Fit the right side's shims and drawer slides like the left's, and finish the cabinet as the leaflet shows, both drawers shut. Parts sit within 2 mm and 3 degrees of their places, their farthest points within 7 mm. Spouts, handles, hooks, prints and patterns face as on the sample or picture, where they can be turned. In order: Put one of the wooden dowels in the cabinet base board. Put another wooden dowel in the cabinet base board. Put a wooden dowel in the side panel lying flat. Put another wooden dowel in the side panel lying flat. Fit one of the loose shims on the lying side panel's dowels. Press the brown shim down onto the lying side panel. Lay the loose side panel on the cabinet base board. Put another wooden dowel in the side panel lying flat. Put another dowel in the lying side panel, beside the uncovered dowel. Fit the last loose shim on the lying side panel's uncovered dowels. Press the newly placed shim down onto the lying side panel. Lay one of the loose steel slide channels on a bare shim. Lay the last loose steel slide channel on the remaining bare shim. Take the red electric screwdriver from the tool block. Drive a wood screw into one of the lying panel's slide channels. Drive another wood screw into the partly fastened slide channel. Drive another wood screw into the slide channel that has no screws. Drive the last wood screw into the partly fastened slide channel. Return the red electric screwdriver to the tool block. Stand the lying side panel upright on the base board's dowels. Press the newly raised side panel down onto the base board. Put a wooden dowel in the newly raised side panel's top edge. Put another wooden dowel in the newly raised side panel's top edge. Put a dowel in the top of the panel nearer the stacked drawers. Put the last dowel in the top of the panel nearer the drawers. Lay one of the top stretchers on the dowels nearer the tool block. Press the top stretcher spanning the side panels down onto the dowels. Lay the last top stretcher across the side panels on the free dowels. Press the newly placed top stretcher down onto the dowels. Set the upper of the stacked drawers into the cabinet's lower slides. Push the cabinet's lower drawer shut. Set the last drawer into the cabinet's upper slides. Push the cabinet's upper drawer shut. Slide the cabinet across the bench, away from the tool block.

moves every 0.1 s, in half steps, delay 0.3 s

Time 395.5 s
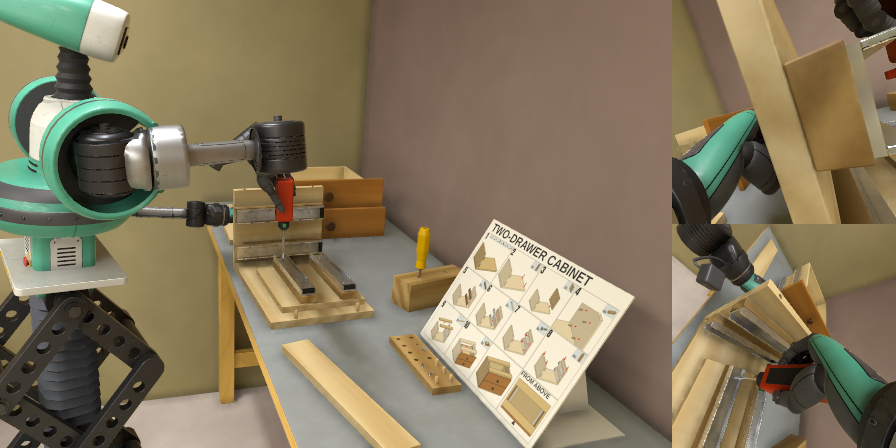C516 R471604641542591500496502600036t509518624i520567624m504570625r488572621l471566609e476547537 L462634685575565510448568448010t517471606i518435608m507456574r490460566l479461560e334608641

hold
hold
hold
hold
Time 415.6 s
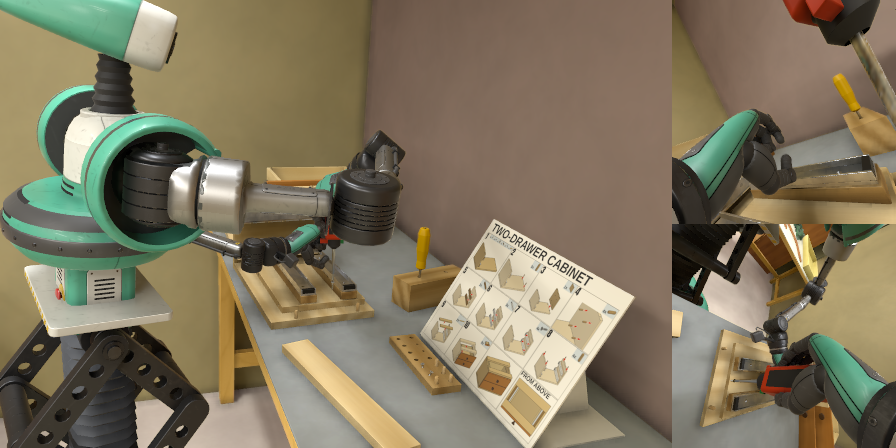C516 R497593586504591541401499512035t505516624i522565624m505568624r488572621l471566610e510555485 L497628628566559546463579452010t517471606i518435608m507456574r490460566l479461560e376600620

R478518521498494501500e488506531 L471500522
R494528505e496512508
R502522499
hold
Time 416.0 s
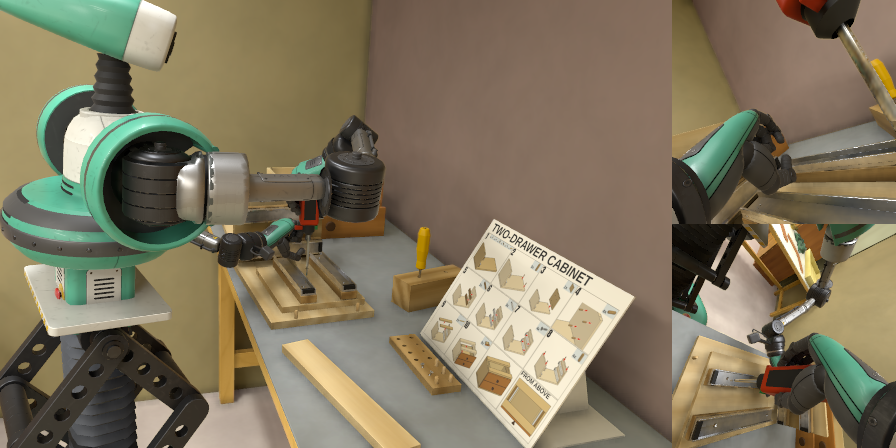C516 R487592595501593537400499505035t505516624i522565624m505568624r488572621l471566610e506554498 L486628637567557548467580450010t517471606i518435608m507456574r490460566l479461560e367594623

hold
hold
hold
hold
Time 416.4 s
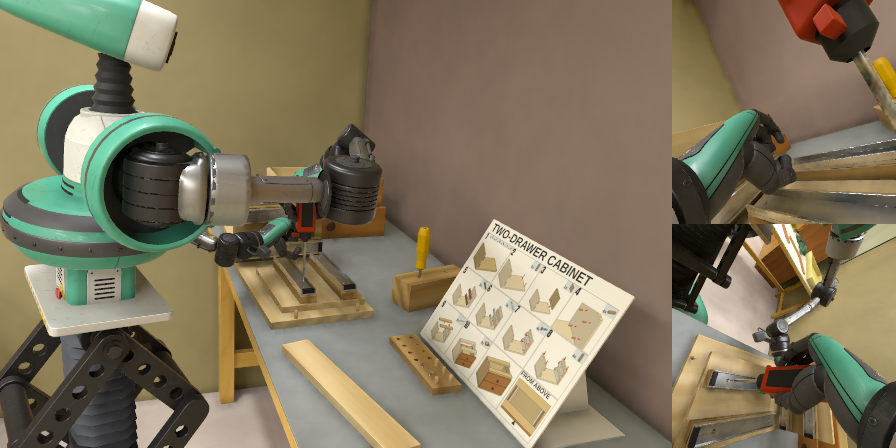C516 R487596596501593537400499504035t505516624i522565624m505568624r488572621l471566610e506556498 L486628637566557548467580450010t517471606i518435608m507456574r490460566l479461560e367594623

Rt506547482l501499500 L500500500
L498500501
hold
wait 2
R500502500
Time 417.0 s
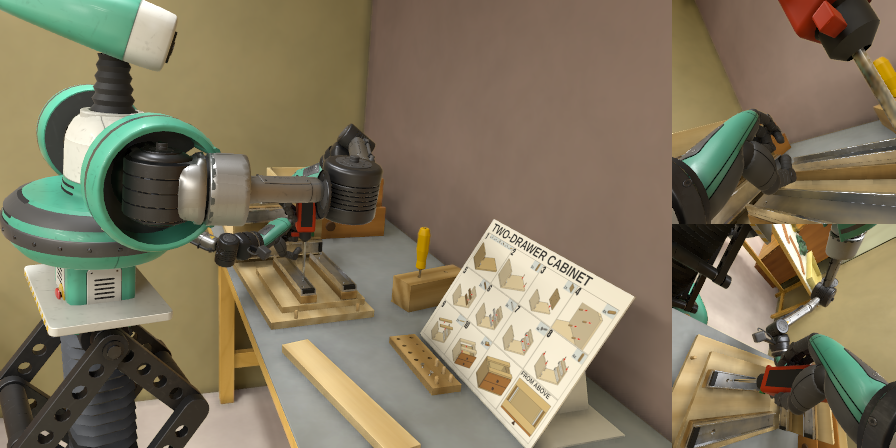C516 R487596596501593537400499504035t506516624i522565624m505568624r488572621l471566610e506556498 L485628637566557548467580450010t517471606i518435608m507456574r490460566l479461560e367594623

R501508502
R501510502
R498506501
R497502500
R499502498
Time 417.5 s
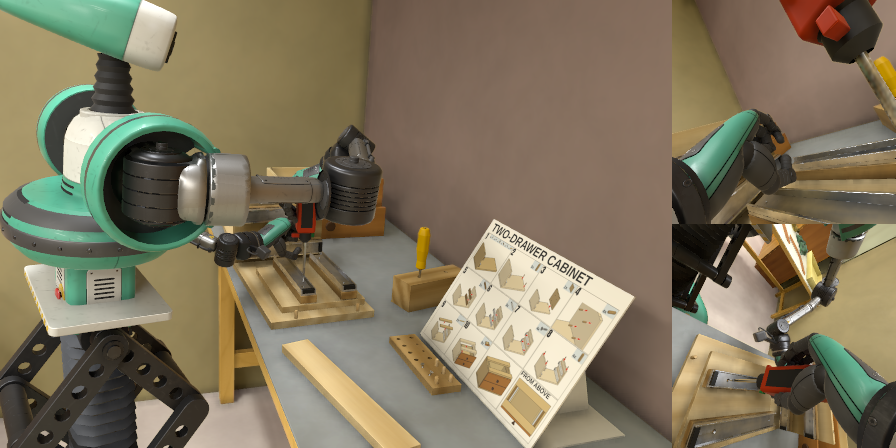C516 R487598596501593537400499504035t506516624i522565624m505568624r488572621l471566610e506557499 L485628637566557548467580450010t517471606i518435608m507456574r490460566l479461560e367594623

R499500498
hold
hold
hold
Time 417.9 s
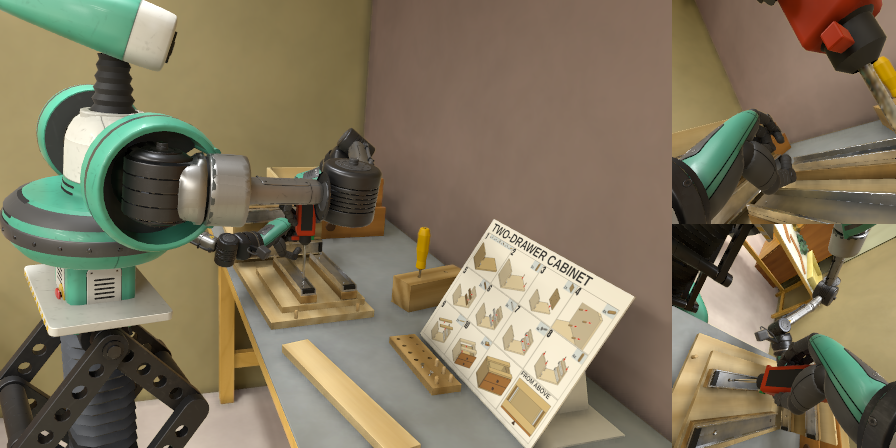C516 R487599596501593537400499504035t506516624i522565624m505568624r488572621l471566610e506557499 L485628637566557548467580450010t517471606i518435608m507456574r490460566l479461560e367594623

R500500500
R500502500
hold
hold
hold
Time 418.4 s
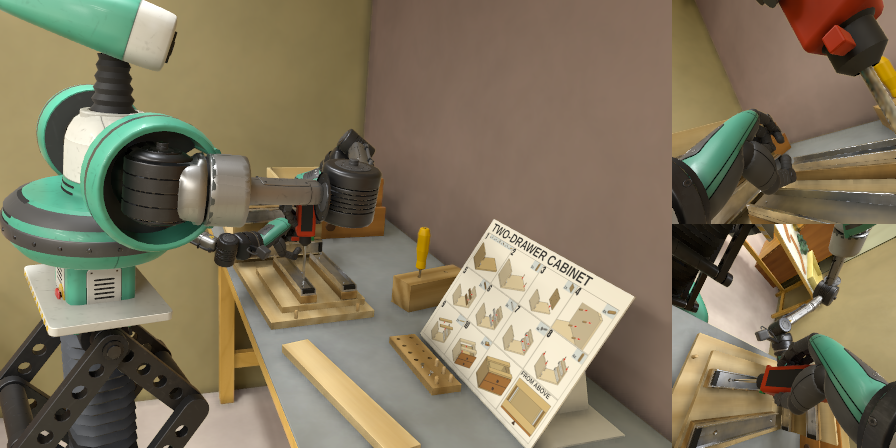C516 R487600596501593537400499504035t506516624i522565624m505568624r488572621l471566610e506557499 L485628637566557548467580450010t517471606i518435608m507456574r490460566l479461560e367594623

R499500498
R500502497
hold
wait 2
R498500501
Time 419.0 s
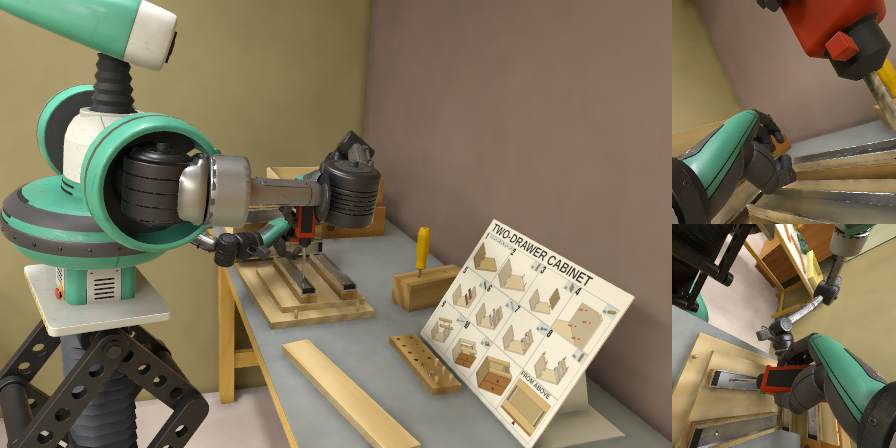C516 R487600596501593537400499504035t506516624i522565624m505568624r488572621l471566610e506558499 L485628637566557548467580450010t517471606i518435608m507456574r490460566l479461560e367594623

hold
hold
R500498500
hold
R499498498
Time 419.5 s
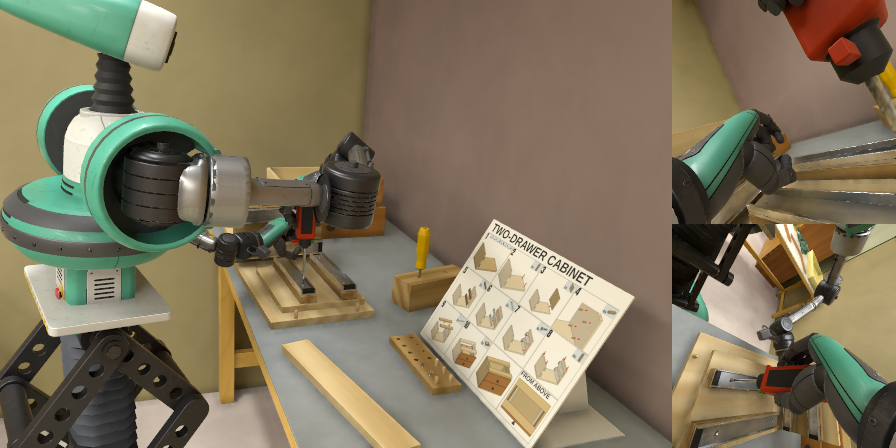C516 R487601596501593537400499504035t506516624i522565624m505568624r488572621l471566610e506558499 L485628637566557548467580450010t517471606i518435608m507456574r490460566l479461560e367594623

hold
R499498498
R499500498t507547483m501488496
hold
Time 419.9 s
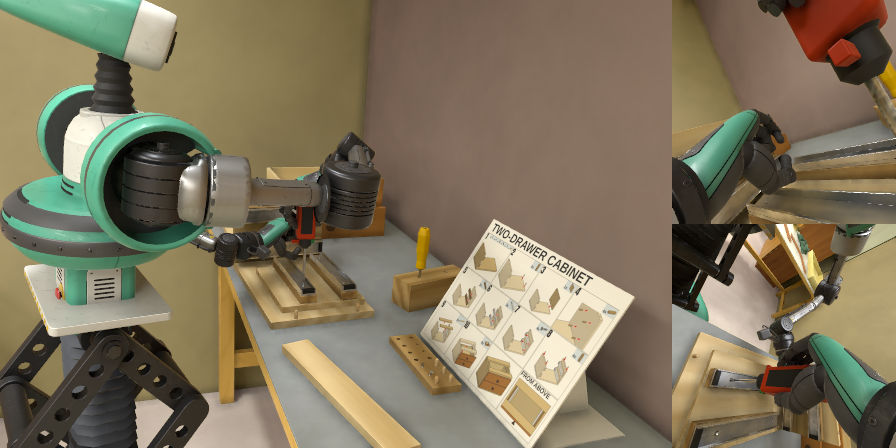C516 R487601596501593537400499504035t506516624i522565624m505568624r488572621l471566610e506558499 L485628637566557548467580450010t517471606i518435608m507456574r490460566l479461560e367594623

hold
hold
hold
R502500499
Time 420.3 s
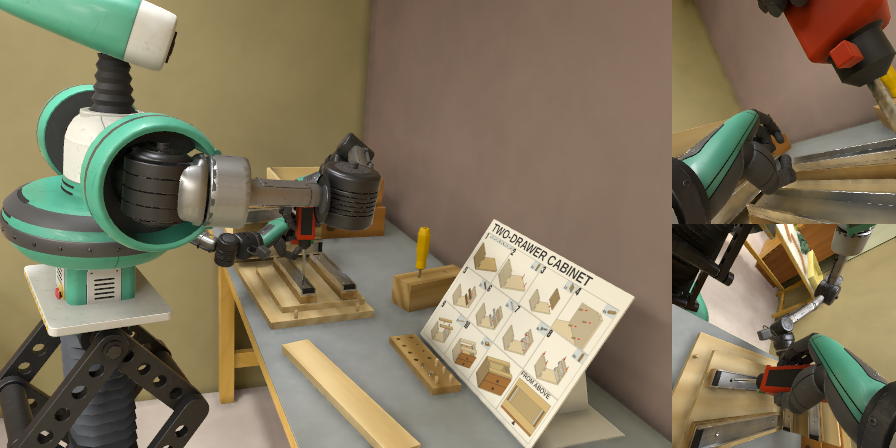C516 R487601596501593538400499504035t506516624i522565624m506568624r489572621l471567610e506558499 L485628637566557548467580450010t517471606i518435608m507456574r490460566l479461560e367594623

hold
hold
hold
R497498500500516500500
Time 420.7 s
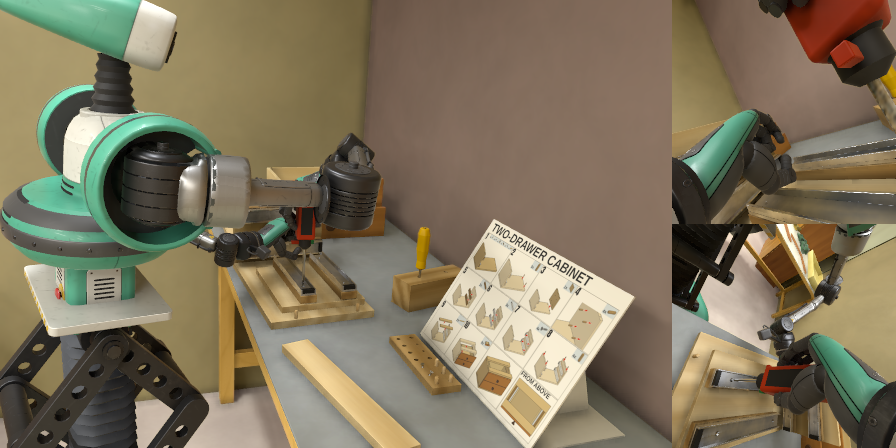C516 R487601596501593538400499504035t506516624i522565624m506568624r489572621l472567610e506558499 L485628637566557548467580450010t517471606i518435608m507456574r490460566l479461560e367594623

R494498502500530500500
R494498499500524500500
hold
hold
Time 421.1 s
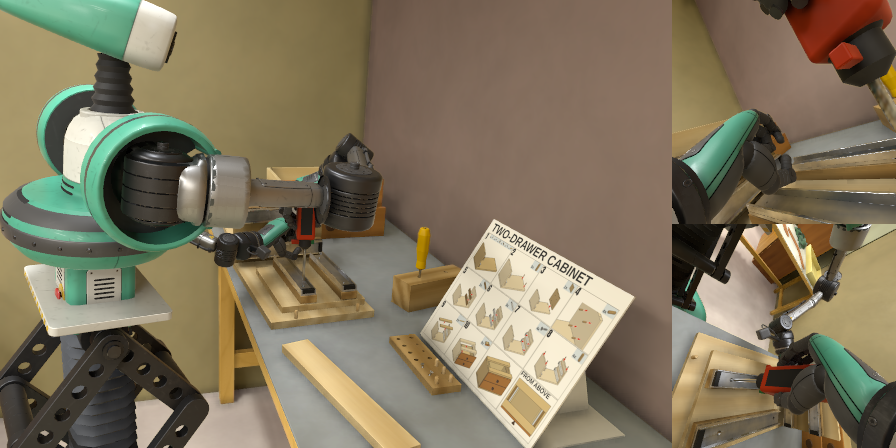C516 R487601596506593537401499517035t506516624i522565624m506568624r489572621l472567610e507558496 L485628637566557548467580450010t517471606i518435608m507456574r490460566l479461560e367594623

hold
hold
R498498501500516500500l502498499e506486491
R497498502499528498500
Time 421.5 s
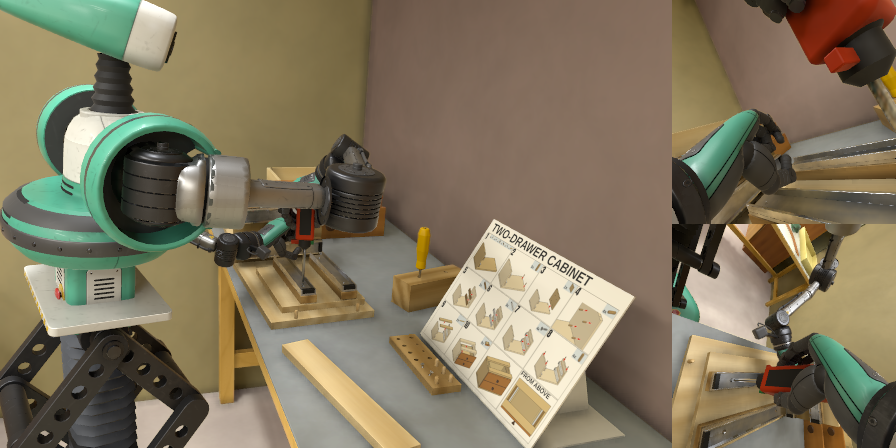C516 R487601596506593537402499518035t506516624i522565624m506568624r489572621l472567610e507558495 L485628637566557548467580450010t517471606i518435608m507456574r490460566l479461560e367594623

R497498500500522497500
hold
hold
R500498500500500500500
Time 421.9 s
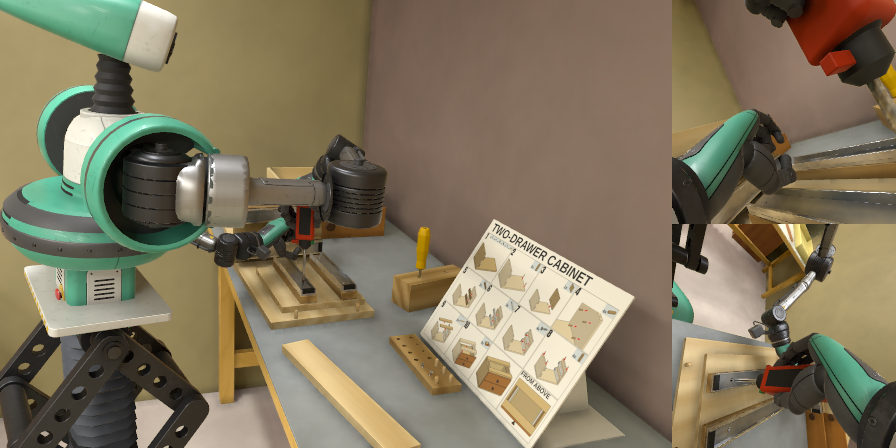C516 R487601597512593536405500531035t506516624i522565624m506568624r489572621l472566609e508556493 L485628637566557548467580450010t517471606i518435608m507456574r490460566l479461560e367594623

hold
hold
R497498502500516500500
R494498502500528500500
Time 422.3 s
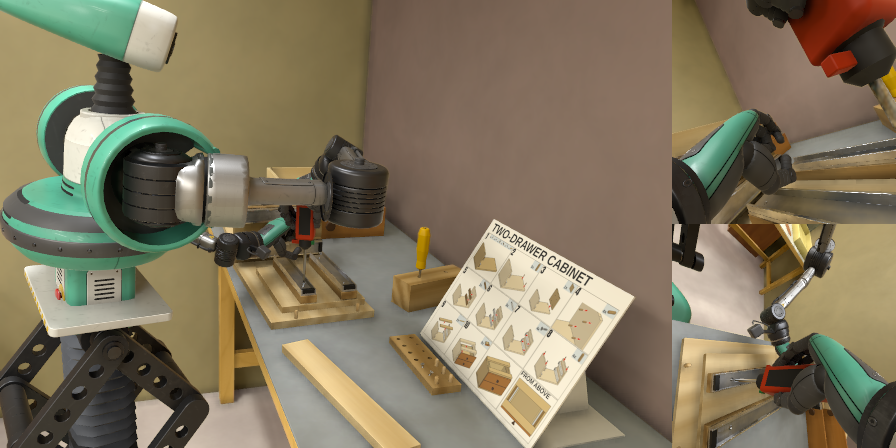C516 R487601597512593536405500532035t506516624i522565624m506568624r489572621l472566609e508556492 L485628637566557548467580450010t517471606i518435608m507456574r490460566l479461560e367594623

R494498499500522500500
R497498500
hold
R498498501500500500500
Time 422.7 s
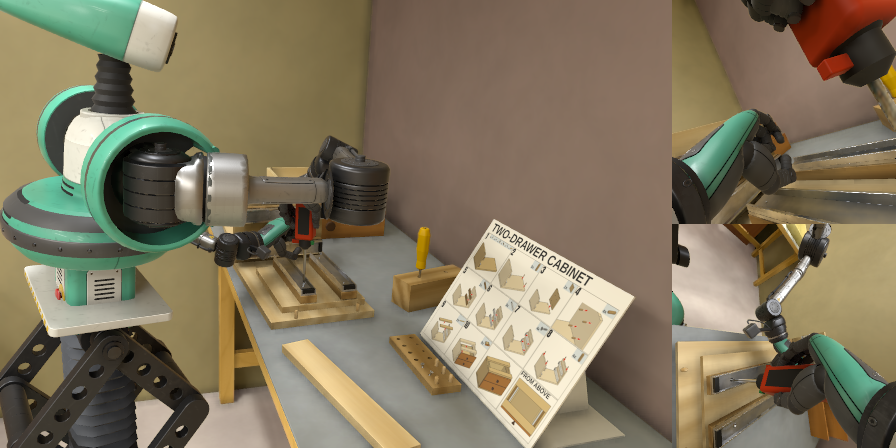C516 R486601597517593534410500544035t506516624i522565624m506568624r489572621l472566609e509554491 L485628637566557548467580450010t517471606i518435608m507456574r490460566l479461560e367594623

hold
R499498498
R499498498500502500500
R497498500500516500500i498477490m499488496l500499500
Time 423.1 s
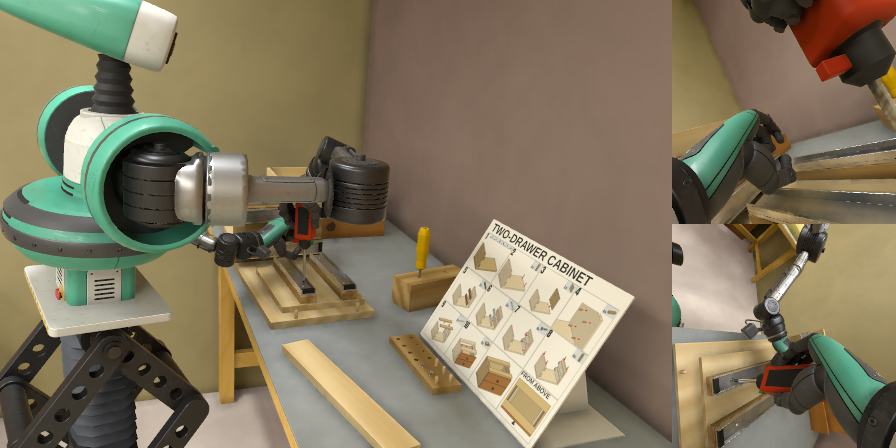C516 R486601597517593534411500545035t506516624i522565624m506568624r489572621l472566609e509554491 L485628637566557548467580450010t517471606i518435608m507456574r490460566l479461560e367594623

R494498502500528500500
R496498501502522499500
hold
hold
